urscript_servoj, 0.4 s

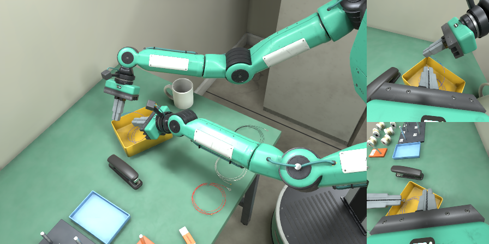R joints 54 14 12 46 38 -83 114, 846 -357 115, 44 52 -74, 76 -65 -1, 2. L joints 64 -18 -77 37 -147 21 29, 783 -307 120, 64 -62 -46, -69 -72 0, 1. Torso joints 681. Camera 785 484 1053, -13 -62 -78, -96 27 -6
servoj([0.9350, 0.2397, 0.2039, 0.8056, 0.6622, -1.4527, 1.9850]) # right
rq_move(251) # right
servoj([1.1207, -0.3115, -1.3474, 0.6446, -2.5703, 0.3737, 0.4999]) # left
rq_move(252) # left
set_torso([0.681])

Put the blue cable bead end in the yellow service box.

servoj([0.8664, 0.2268, 0.1869, 0.8400, 0.6310, -1.4340, 1.9884]) # right
rq_move(255) # right
servoj([1.0846, -0.3248, -1.3606, 0.6132, -2.5745, 0.3707, 0.4907]) # left
rq_move(255) # left
